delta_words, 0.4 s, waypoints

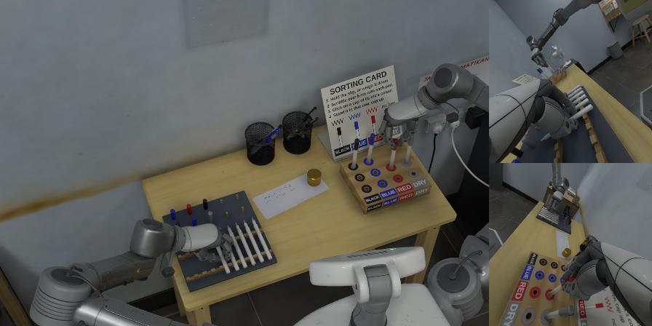R 359 1451 1250, -2 100 -2, -100 -2 -1, 2, tips 17 42 134, 26 59 135, 6 60 135, -11 46 60. L -112 1575 979, 29 95 11, -89 31 -33, 4, tips 17 -42 133, 26 -62 136, 6 -62 136, -11 -44 66. Base. Camera 1602, -3 77 63, 100 3 0

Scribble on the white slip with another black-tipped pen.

R left 1 near 1 tipaway 0 close 2t496509497i499495498m500496498r500499501 L right 47 up 40 away 30 tipnear 7 ccw 4 tipright 3 close 4t503473487i497517493m500517491r500499496 B500500500
